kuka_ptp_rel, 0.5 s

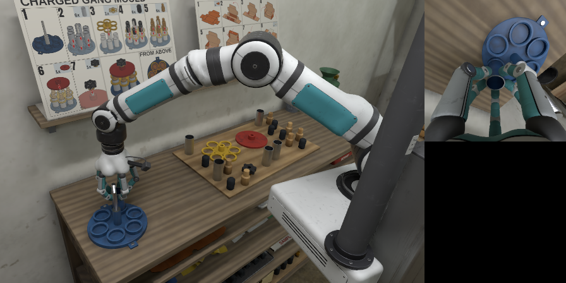R joints -53 54 70 0 56 -32, 461 534 86, 0 0 -100, 8 100 0, 34, tips 0 -24 147, 23 -7 147, 15 20 147, -15 21 147, -23 -7 147. Torso joints 740. Base. Camera -305 629 723, 76 -40 -52, -42 -90 7

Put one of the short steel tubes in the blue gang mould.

PTP_REL {A1 0.53, A2 -2.96, A3 2.15, A4 0.01, A5 0.79, A6 -0.53}
GRIP(47.0)
SET_thumb({thumb_x 0.0, thumb_y -8.2, thumb_z 0.0})
SET_index({index_x 8.1, index_y -2.5, index_z 0.0})
SET_middle({middle_x 5.3, middle_y 6.8, middle_z 0.1})
SET_ring({ring_x -5.2, ring_y 6.8, ring_z 0.0})
SET_little({little_x -8.0, little_y -2.6, little_z 0.0})
